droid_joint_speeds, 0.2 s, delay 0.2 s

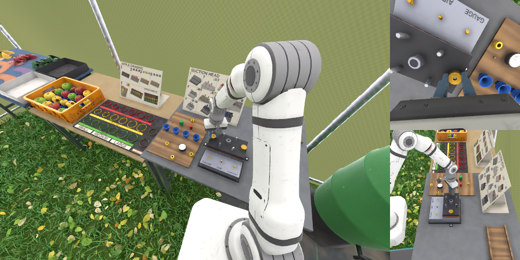R joints -27 30 113 0 36 3, 493 215 109, 0 0 -100, -40 91 0, 27. Torso joints 530. Base. Camera -3 172 737, 62 19 -76, 29 -96 0

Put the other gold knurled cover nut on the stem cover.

[-0.03, 0.01, -0.02, -0.06, 0.02, 2.13, 1.00, 0.000, 0.000, 0.000, 0.00]
